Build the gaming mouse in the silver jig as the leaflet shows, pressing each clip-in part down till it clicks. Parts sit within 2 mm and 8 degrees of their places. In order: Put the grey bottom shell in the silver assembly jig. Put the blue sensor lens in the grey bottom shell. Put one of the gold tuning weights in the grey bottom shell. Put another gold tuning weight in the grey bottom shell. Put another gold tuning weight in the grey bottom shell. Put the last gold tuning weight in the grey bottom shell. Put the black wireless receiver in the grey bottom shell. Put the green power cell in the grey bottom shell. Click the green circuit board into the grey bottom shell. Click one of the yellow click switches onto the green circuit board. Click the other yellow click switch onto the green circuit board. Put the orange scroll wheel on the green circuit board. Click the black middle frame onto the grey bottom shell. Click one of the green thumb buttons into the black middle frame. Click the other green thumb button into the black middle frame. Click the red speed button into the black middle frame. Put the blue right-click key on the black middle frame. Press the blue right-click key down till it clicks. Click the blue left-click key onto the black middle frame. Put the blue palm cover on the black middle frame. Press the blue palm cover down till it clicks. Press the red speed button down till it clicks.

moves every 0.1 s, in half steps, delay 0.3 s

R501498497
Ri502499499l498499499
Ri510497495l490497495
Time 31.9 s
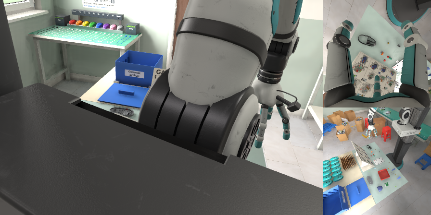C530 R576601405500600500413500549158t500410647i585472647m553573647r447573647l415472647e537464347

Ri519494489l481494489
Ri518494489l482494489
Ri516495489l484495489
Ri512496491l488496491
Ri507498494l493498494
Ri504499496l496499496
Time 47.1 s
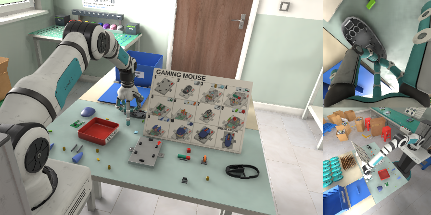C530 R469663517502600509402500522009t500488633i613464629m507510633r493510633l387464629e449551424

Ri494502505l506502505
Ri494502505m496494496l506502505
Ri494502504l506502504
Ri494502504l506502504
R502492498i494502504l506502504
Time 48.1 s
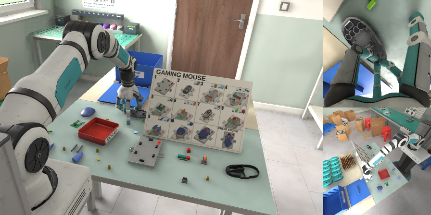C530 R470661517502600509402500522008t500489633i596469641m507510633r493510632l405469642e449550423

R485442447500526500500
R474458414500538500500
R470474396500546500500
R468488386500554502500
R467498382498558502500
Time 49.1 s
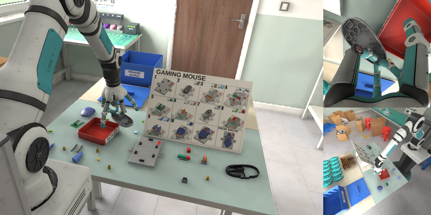C530 R459647477507600506441499580008t500489633i589471645m507510633r493510632l411471645e442514398

R610500452498558502500
R615500461500554500500
R605510466500546498500
R590522472498536500500
R558534481500524500500
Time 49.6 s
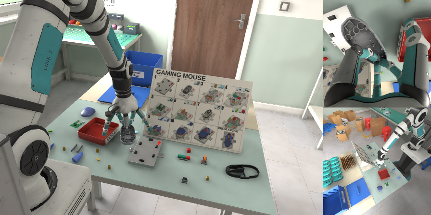C530 R481647458508600501496499600008t500489633i589471645m507510633r493510632l411471645e452511391

R527540489500514498500
R508526495
R500508500
hold
hold
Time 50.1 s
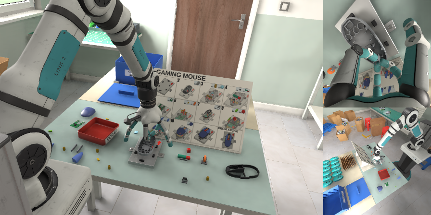C530 R498655452508600498522500598008t500489633i589471645m507510633r493510632l411471645e460516395

Rm496494495r502495498
hold
hold
hold
R498506498500500502500
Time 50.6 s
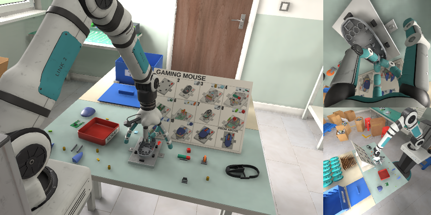C530 R498656453509600498521500598008t500489633i589471645m507510633r493510633l411471645e460516395

R498512498500498504500
R500510500
R500506500502500502500
R498506498
R500506496
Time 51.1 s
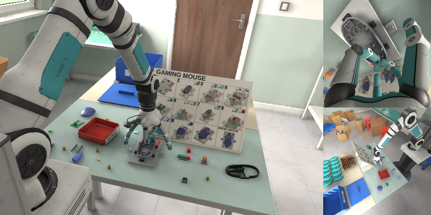C530 R498658453507600498520500598008t500489633i589471645m507510633r493510633l411471645e461518396

hold
R500500498
Rr503495496
hold
hold
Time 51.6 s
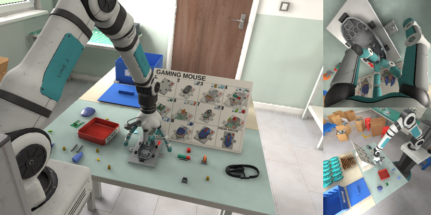C530 R497659453506600499521500598008t500489633i589471645m507510633r493510633l411471645e462518396

hold
hold
R498500500
hold
R500500498
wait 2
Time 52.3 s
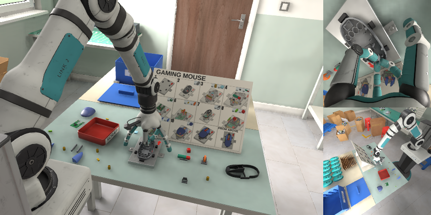C530 R497659453507600499521500598008t500488632i589471645m507510633r493510633l411471645e461518396

R500502498
R500506498
R500508498
R500510498
R500512498
R500512498
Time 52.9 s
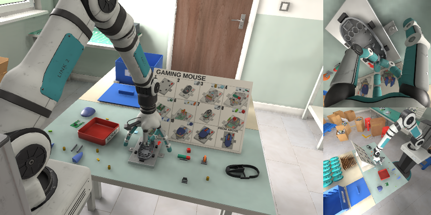C530 R497660453507600499521500598008t500488632i589471645m507510632r493510633l411471645e462519397

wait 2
Rt500504498m498497498r502498498
Rt500500501m500499500r500499500
Rt500499500m500501500r500501500
R500508498m501501500r499501500
Rt500499499
Rt500498500m502503501r499502500
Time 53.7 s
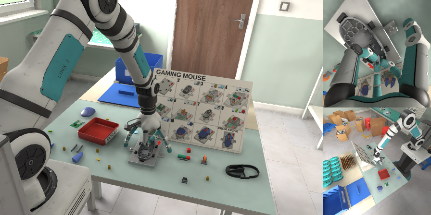C530 R497661453507600499521500598008t500488632i589471645m507510632r493510632l411471645e462519397

Rt500494500i502500499m504506502r497505500l498499499
Rt500492501i512496494m506509503r496507501l488496493
Rt500495501i513496492m507510504r495507502l487496492
Ri513496492m507510505r495507502l487496492
R500494500t500500501i511496492m507509506r496506503l488496491
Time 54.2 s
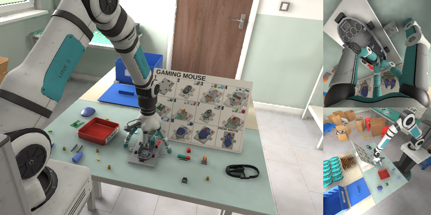C530 R497661453506600499521499598016t500481632i593470644m508511629r491513631l408470644e462519397

R500478500i511496492r496505503l489496491
R500466500t500502499m502502502r500499500
R498460498t500504497i501500499m497495497r503495497l500500499
R500472496t500506495i496502503m494492494r505493495l505502505
R502486498t500499501i503499497m498498500r501499501l498499498
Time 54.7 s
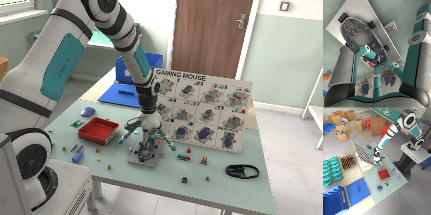C530 R497657453506600499521499598030t500480633i611464631m515520634r486519633l389464631e461517395

Ri504499496r499501502
R500498500i504499496
Ri504499496m501501501
Ri502499498l499500499
hold
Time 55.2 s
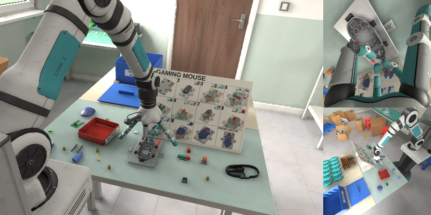C530 R497654453506600499521500598023t500481632i607465634m511516633r488516632l388463630e460515393

hold
R493482485
R485464471
R483458467
R485464471
R490478483
hold
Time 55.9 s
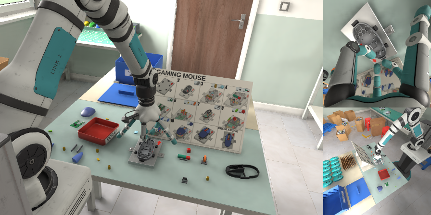C530 R495647448507600499521499598024t500480633i607465634m512516633r488516632l387463629e457510388

hold
hold
Ri504499497l501500501
Rt500506503i497502503m499498503r502499503l510504509
Rt500522505i468513519m503504515r498505515l538516524
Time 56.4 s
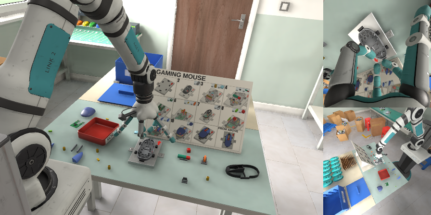C530 R493645446506600499521500598024t500480633i607465634m512516633r488516632l387463629e455508385

Rt500536502i439523524m503504520r499505520l565527527
Rt500538494i430526518m503505517r499506518l573529518
Rt500524493i448519507m500500508r502501509l552521506
Rt500512493i471511500
Rt500501499m496495499r503496499l510504499
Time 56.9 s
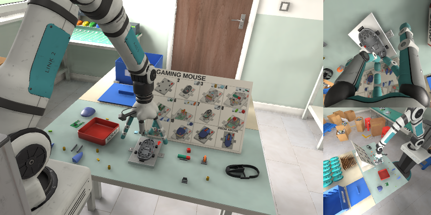C530 R493645446506600499521500598029t500513638i559484657m516522653r485523653l441486657e455508385

Rt500496503i488504495m496495496r504494495l510502496
Rt500492506i488502484m496495484r502494485l512500485
Rt500484511i492499466m498497467r499498467l510498467
Rt500480513i503495459m505506460r494505460l498494459
Rt500481512i508495468m504508471r495508468l492494468
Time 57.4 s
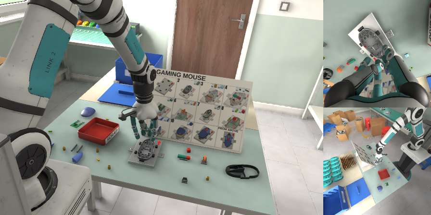C530 R493645446506600499521500598021t500520635i522497652m510515650r491516650l477498652e455508385

hold
Rt500497501m502504497r498504494
Rt500498501i502499498m502503497l498499498
R500496500m501502497
R493490517502508498500
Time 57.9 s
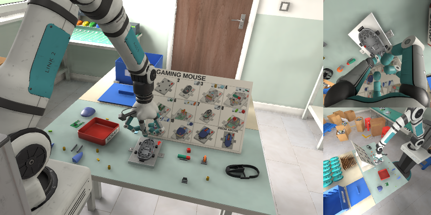C530 R493645446506600499521500598019t500501646i524492609m515520611r485521610l475492609e455508385

R483484534504520496500
R478488544507536493500
R476494548509550489500
R476496548509554487500
R476498546509556487500
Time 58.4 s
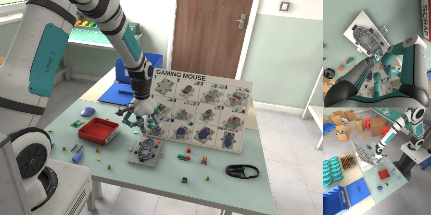C530 R490643453510600501536496593020t500500647i525492608m516522609r484522609l474492608e453509387

R480498544507556485500
R480500542505556484500
R480502542503556484500
R480506544503558484500
R478514546501558484500
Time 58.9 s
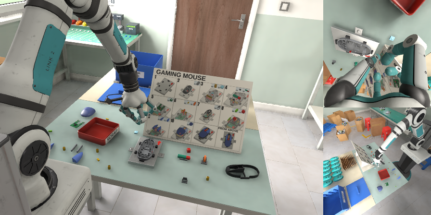C530 R484642466524597498577483562020t500500647i525492608m516522609r484522609l474491608e448513395

R478522546499552484500
R487532531499538488500
R495536512499522494500
R500522502500510498500
hold
